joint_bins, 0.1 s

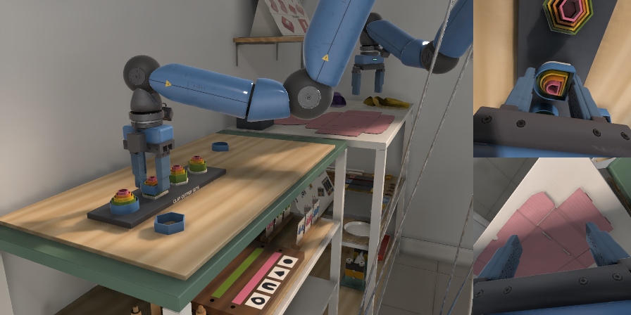R joints 7 29 85 0 -114 -7, 591 -276 152, 0 0 -100, 0 100 0, 94. L joints 58 13 91 0 -104 67, 312 586 50, 0 0 -100, -82 -57 0, 49. Torso joints 773. Base. Camera -490 789 335, 86 -43 -28, -45 -89 -2

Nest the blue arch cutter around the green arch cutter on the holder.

128 128 128 128 128 128 255 128 128 126 128 130 128 121 128 128 128 128
